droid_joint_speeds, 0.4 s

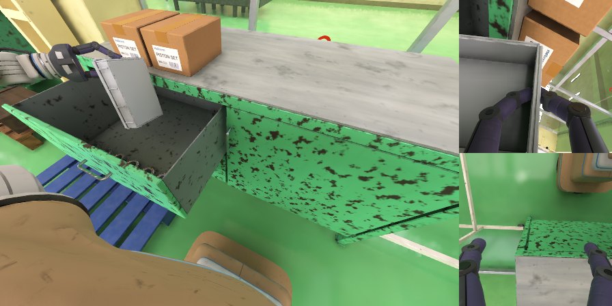R joints 164 0 135 54 -46 115 5, 355 -463 266, 0 0 -100, 0 100 0, 126, tips 0 -74 146, 0 74 147. L joints 141 105 -113 81 -41 48 -88, 451 569 84, 85 -52 -11, 33 36 87, 0, tips 0 5 146, 0 -9 146. Torso joints 242. Camera 130 34 282, 55 26 -79, 43 -90 0

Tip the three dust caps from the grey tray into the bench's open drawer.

[0.00, 0.00, -0.01, -0.01, 0.01, 0.01, 0.00, 0.00, 0.000, 0.000, 0.000, 0.000, 0.000, 0.000, 0.43, 0.14, -0.42, -0.14, 0.27, -0.02, 0.63, 1.00, 0.000, 0.000, 0.000, 0.000, 0.000, 0.000, -0.002]
